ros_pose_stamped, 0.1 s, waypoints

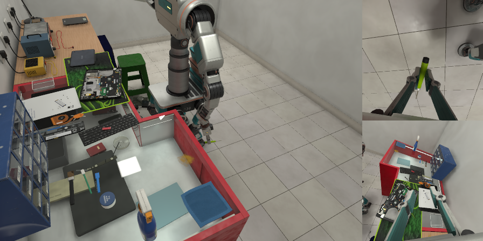R 596 -84 1279, 21 82 -54, 84 13 53, 40. L -35 419 340, -24 9 -97, -33 -94 0, 14. Camera 671 1339 1595, -33 -65 -68, -90 43 3
right_pose: {position: {x: 0.5965, y: -0.0837, z: 1.2793}, orientation: {x: -0.476, y: -0.737, z: -0.456, w: 0.153}}
right_gripper: {position: 0.0399}
left_pose: {position: {x: -0.0353, y: 0.4185, z: 0.3396}, orientation: {x: -0.977, y: 0.167, z: 0.128, w: 0.023}}
left_gripper: {position: 0.0142}

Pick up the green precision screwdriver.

right_pose: {position: {x: 0.5958, y: -0.0837, z: 1.2812}, orientation: {x: -0.475, y: -0.739, z: -0.454, w: 0.150}}
left_pose: {position: {x: -0.0344, y: 0.4191, z: 0.3401}, orientation: {x: -0.978, y: 0.166, z: 0.122, w: 0.022}}
left_gripper: {position: 0.0092}
